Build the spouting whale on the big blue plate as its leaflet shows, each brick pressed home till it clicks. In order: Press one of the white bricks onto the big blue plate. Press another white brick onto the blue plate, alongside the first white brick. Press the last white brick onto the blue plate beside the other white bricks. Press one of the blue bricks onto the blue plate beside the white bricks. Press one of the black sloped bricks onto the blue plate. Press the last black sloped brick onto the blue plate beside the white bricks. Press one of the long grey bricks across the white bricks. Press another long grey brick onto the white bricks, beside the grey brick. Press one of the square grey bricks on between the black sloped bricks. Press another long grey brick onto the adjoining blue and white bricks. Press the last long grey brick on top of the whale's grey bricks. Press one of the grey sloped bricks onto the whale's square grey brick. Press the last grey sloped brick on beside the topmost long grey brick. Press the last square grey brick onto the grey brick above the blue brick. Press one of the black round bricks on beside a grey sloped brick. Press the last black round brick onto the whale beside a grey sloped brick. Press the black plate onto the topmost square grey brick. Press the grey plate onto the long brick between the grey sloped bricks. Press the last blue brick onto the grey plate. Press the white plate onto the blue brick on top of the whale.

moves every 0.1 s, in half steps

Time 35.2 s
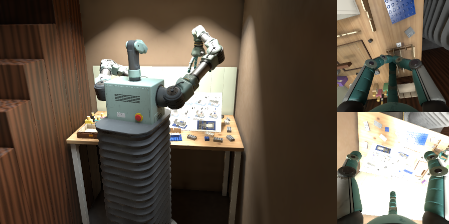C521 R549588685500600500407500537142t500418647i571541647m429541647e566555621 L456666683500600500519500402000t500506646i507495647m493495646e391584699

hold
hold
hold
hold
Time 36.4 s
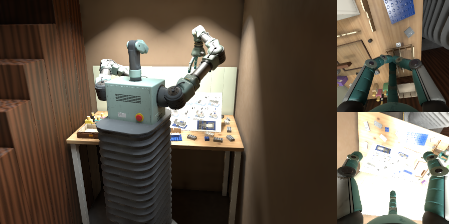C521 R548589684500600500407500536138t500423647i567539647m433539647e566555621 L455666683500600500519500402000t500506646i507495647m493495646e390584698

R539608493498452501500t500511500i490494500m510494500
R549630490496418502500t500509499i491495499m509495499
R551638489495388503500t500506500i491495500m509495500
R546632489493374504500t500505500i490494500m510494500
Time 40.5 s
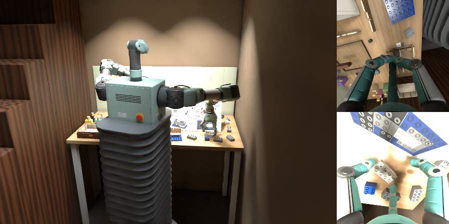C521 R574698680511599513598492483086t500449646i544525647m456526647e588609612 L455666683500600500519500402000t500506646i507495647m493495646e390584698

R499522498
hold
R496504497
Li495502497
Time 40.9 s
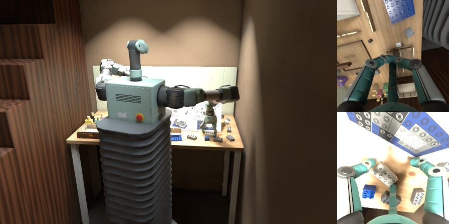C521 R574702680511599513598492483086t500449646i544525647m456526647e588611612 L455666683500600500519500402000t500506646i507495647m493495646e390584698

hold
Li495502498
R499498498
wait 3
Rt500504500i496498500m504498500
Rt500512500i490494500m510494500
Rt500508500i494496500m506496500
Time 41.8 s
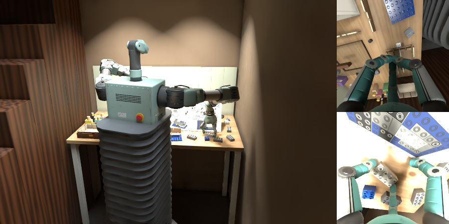C521 R574702680511599513598492483077t500453647i540523647m460523647e588611612 L455666683500600500519500402000t500506646i507495647m493495646e390584698

Ri495497499m505497499
Rt500504500i495497499m506496499
R497492499t500506499i494497499m508494499
R497486499t500507499 Lm504503498
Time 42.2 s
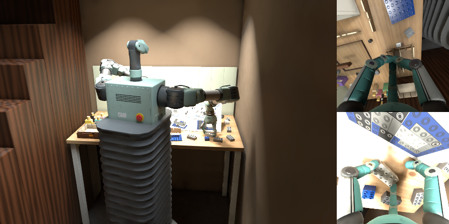C521 R574702680511599513598492483068t500456647i534519646m463523647e588611612 L455666683500600500519500402000t500506646i507495647m493495646e390584698

R497478499i497498500
R498472496m506493499
R498468496
R498468496
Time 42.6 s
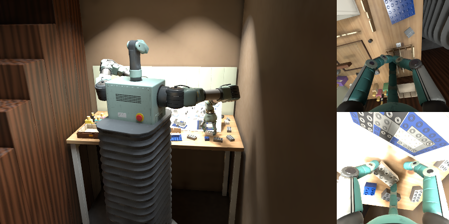C521 R574698680511599513598492483065t500457647i531517646m464523647e588609612 L455666683500600500519500402000t500506646i507495647m493495646e390584698

R499474498m505492499
hold
hold
hold
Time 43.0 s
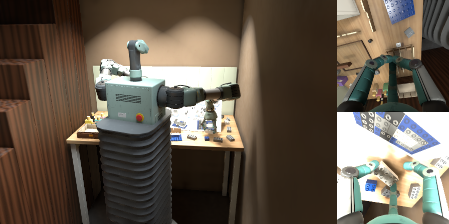C521 R574695680511599513598492483065t500457647i531517646m463523647e589607611 L455666683500600500519500402000t500506646i507495647m493495646e390584698

hold
R487472496
R469452493499496498500
R428446488502488499500
R390462478499478498500
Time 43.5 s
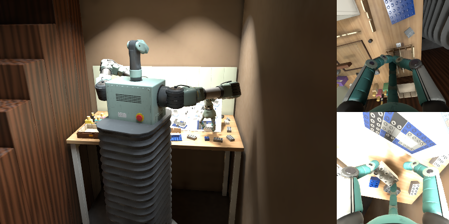C521 R570690679511598514598491485065t500457647i531517646m463523647e589604611 L455666683500600500519500402000t500506646i507495647m493495646e390584698

R357480473500468500500
R343492471500460500500
R339496471500454500500m505491499
R338498469500452500500
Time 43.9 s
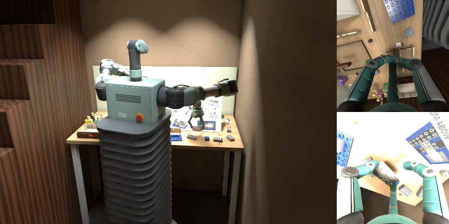C521 R550688676509598515600491501065t500457647i531517646m463523647e585602618 L455666683500600500519500402000t500506646i507495647m493495646e390584698

R339498468500452500500
R341498468500454500500
R356500469500462500500
R374504475500470500500
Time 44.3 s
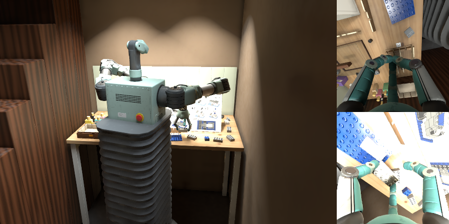C521 R521688671505598517595490530066t500457647i531517646m462522647e576603631 L455666683500600500519500402000t500506646i507495647m493495646e390584698

R414516482
R447526489
R478524493501496502500
R491516496
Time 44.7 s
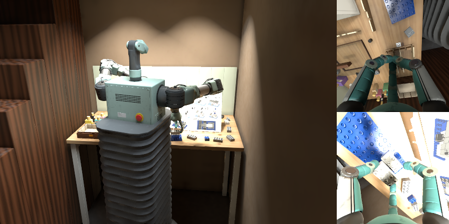C521 R509692669503598518592490537066t500457647i531517646m462522647e569606638 L455666683500600500519500402000t500506646i507495647m493495646e390584698

R498506496
hold
hold
hold
hold
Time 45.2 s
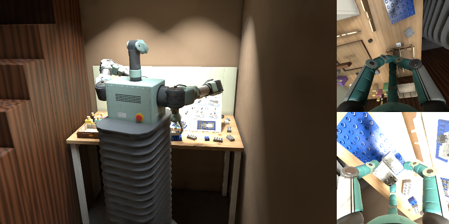C521 R509693668503598518592491538066t500457647i531517646m462522647e569607638 L455666683500600500519500402000t500506646i507495647m493495646e390584698

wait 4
R501500497
hold
hold
R501498497 Li495503497
hold
hold
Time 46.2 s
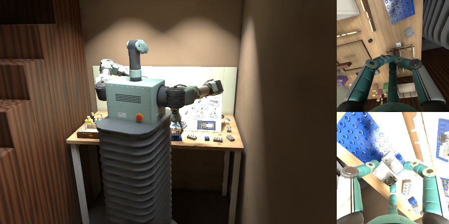C521 R509693668503598518592491538066t500457647i531517646m462522647e569608638 L455666683500600500519500402000t500506646i507495647m493495646e390584698

R500502496500498500500
R500506491
R500514491
R501520493500498500500
R501522497
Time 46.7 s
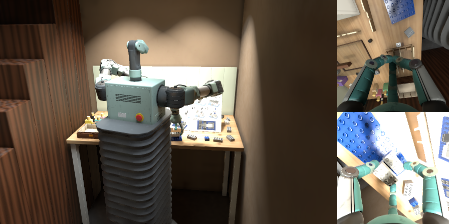C521 R509695667502598518592491539066t500457647i531517646m462522647e569609637 L455666683500600500519500402000t500507646i507495647m493495646e390584698

R501520497
R499514498
R500512500
R498510501
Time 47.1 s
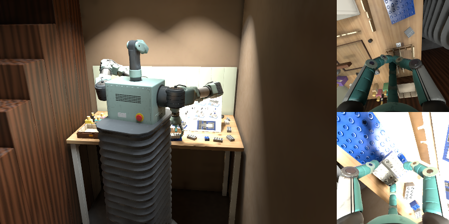C521 R509698668502598518592491539066t500457647i531517646m462522647e569611637 L455666683500600500519500402000t500507646i507495647m493495646e390584698

R498508501
R501504502
hold
R504500500
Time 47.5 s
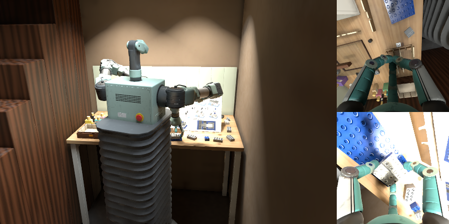C521 R509699668502598518591491539066t500456647i531517646m462522647e569612638 L455666683500600500519500402000t500507646i507495647m493495646e390584698

Li495502498
R502500499
R497498499
R495498498 Li495502497
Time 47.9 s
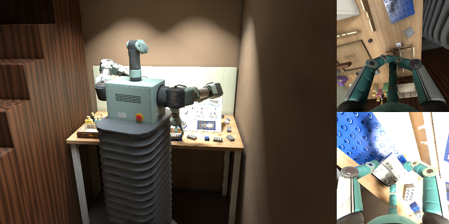C521 R509699668502598518592491539066t500456647i531517646m462522647e569612637 L455666683500600500519500402000t500507646i507495647m493495646e390584698

R493498499
R495500498
R499500498
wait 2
R501498497t500505500m504494499
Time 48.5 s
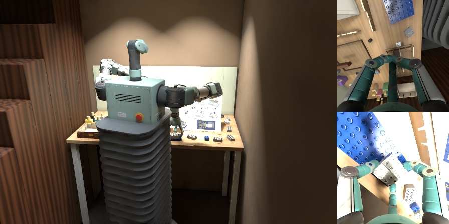C521 R509699668502598518591491539066t500457647i531517646m462522647e568612638 L455666683500600500519500402000t500506646i507495647m493495646e390584698

R501496497t500502500m502498500
R501494497t500499500i501500500m499500500
R501492497t500498500i502501500m498501500
R501486497t500497500i504502500m497501500
R499476498t500496500i504503500m497502500
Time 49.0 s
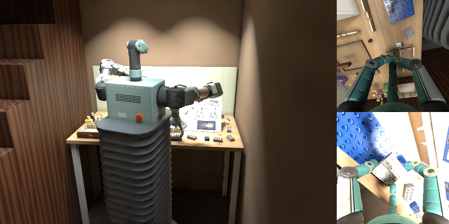C521 R509699668502598518592491539070t500454647i532518646m460523647e569612638 L455666683500600500519500402000t500506646i507495647m493495646e390584698

R499468498t500498500i504502500
R499464498t500500499i506504501m500500499
R501472497t500501500i506504501
Rm501499500
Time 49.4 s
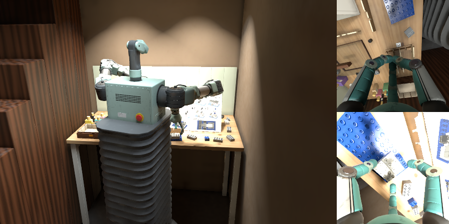C521 R509694668502598518592491539077t500453647i539523647m459524646e569608638 L455666683500600500519500402000t500506646i507495647m493495646e390584698

hold
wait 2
R498498496497500499500t500505500i496497500m504497500
hold
R497498495496500500500t500505500i495497500m504497500
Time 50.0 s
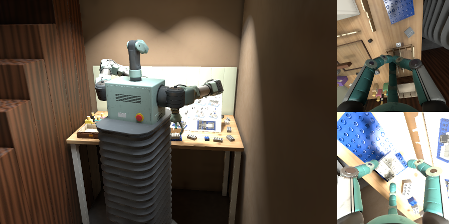C521 R509693668503599517592491539072t500456647i538522647m462522647e569608638 L455666683500600500519500402000t500506646i507495647m493495646e390584698

R499498494496500500500t500505500i495498500m505498500
R499498494496500500500t500505500i495498500m505498500
R499500494496500500500t500506500i495497500m505498500
R499500494496500500500t500506500i495497500m505497500
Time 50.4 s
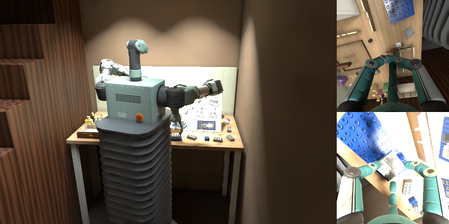C521 R509693667502599514592492539060t500462647i533519647m467519647e569607638 L455666683500600500519500402000t500506646i507495647m493495646e390584698

R499500494496500500500t500506500i495497500m505497500
R499498494496500500500t500506500i495497500m505497500
R499498494496500500500t500506500i495497500m505497500
R499498494496500502500t500506500i495497500m505497500
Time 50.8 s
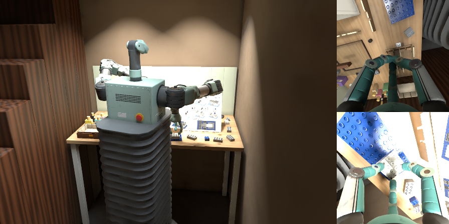C521 R509694667502599512592493540045t500470647i527515647m473516647e568607638 L455666683500600500519500402000t500506646i507495647m493495646e390584698

R500498496496500502500t500506500i495497500m505497500
R499500494494500501500t500506500i495497500m505497500
Rt500506500i495497500m505497500
R499500494494500501500t500506500i495497500m505497500
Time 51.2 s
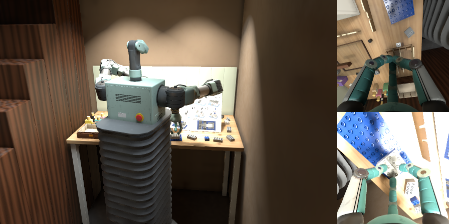C521 R509694666502600509592495540031t500478647i521512647m479513647e568608638 L455666683500600500519500402000t500506646i507495647m493495646e390584698

R499498494t500506500i495497500m505497500
R499498494496500500500t500506500i495497500m505497500
R499498494496500500500t500506500i495497500m505497500
R499498494496500500500t500506500i495497500m505497500
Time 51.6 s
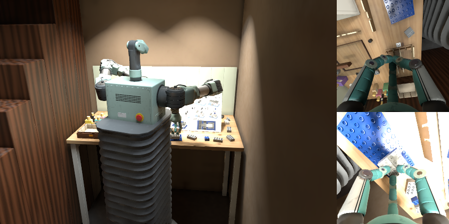C521 R509694665501600506592496540017t500486647i515509647m485509647e568608638 L455666683500600500519500402000t500506646i507495647m493495646e390584698

R499500494496500500500t500506500i495497500m505497500
R499500494496500500500t500506499i494497499m505497499
R499500494496500500500t500506499i494497499m506497499
R499498494494500501500i495497500m505497500
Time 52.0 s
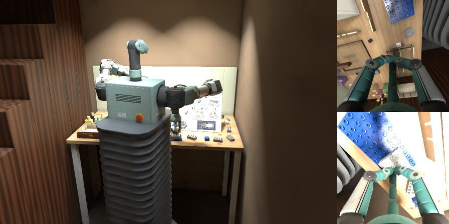C521 R509694665501600504592497540002t500493646i509505647m491506647e568608639 L455666683500600500519500402000t500506646i507495647m493495646e390584698

R499498494t500503500i496497500m504497500
R499498494494500501500i496497500m505497500
R499500494t500505498i494496497m506496497
R500506496t500506497i493496496m506496496
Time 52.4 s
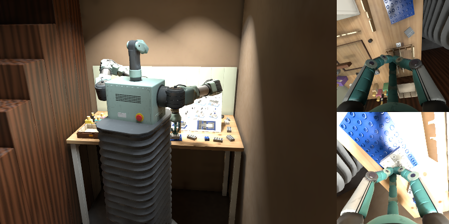C521 R508694664501600500592499540000t500494648i507504648m493504648e568608639 L455666683500600500519500402000t500506646i507495647m493495646e390584698

R500514496
R499522498m506496496
R499526498i494496496
R500532496t500510495i488492493m512493493
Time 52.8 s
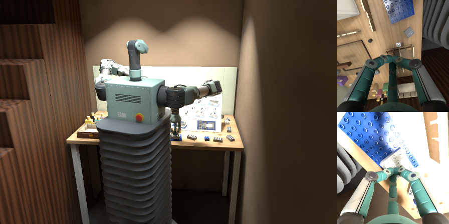C521 R508696664501600500592499540000t500495647i506505647m493505647e567609639 L455665683500600500519500402000t500506646i507495647m493495646e390584698

R502536495t500520488i476484481m524485481
R502536495t500528480i467479468m534479467
R503538494t500528479i467478467m535479466
Rt500527480
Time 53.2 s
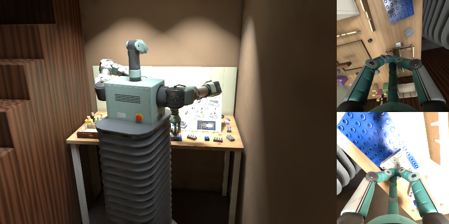C521 R508697664501600502591499540000t500497645i504506645m494505647e567610639 L455665683500600500519500402000t500506646i507495647m493495646e390584698

R505534493t500526481i468477469
R507522492
R507506492
R505486493
